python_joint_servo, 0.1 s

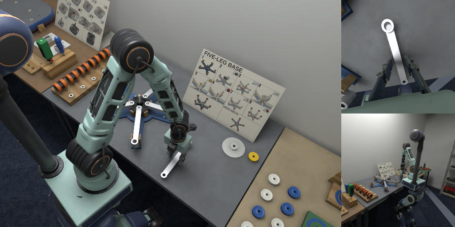R joints -6 29 -23 137 34 19 -60, 343 -89 44, 0 -1 -100, 21 -98 1, 42. Torso joints 331. Base. Camera -67 -431 1091, 43 41 -80, 73 -68 4
arm.servo_j([-0.100, 0.508, -0.405, 2.386, 0.601, 0.335, -1.048])
arm.gripper.move(0.042)
torso.move(0.331)
base.move(0.000, 0.000, 0.000)

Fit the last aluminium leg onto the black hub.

arm.servo_j([-0.039, 0.547, -0.341, 2.383, 0.642, 0.290, -1.090])
